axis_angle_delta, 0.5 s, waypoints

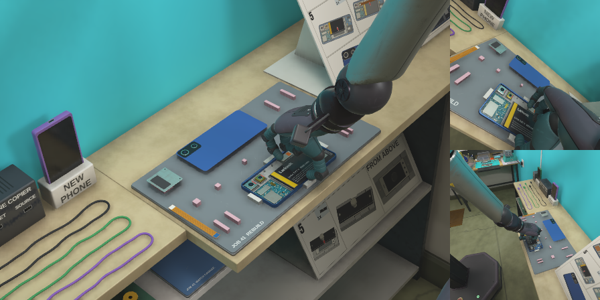R 572 -91 20, 0 -1 -100, 100 9 0, 34, tips 15 13 112, 15 80 111, 7 43 69, -10 41 61, -21 40 55. Camera -85 541 834, 61 -46 -64, -64 -76 -6

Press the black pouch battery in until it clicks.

position: -2.7 -0.8 1.8; rotation: -0.04 1.00 0.00 7.7; gripper: 3.4; thumb: 0.0 0.0 -0.1; index: 0.0 0.1 0.1; middle: 0.0 0.0 0.5; ring: 0.0 0.0 0.3; little: 0.1 -0.1 0.3
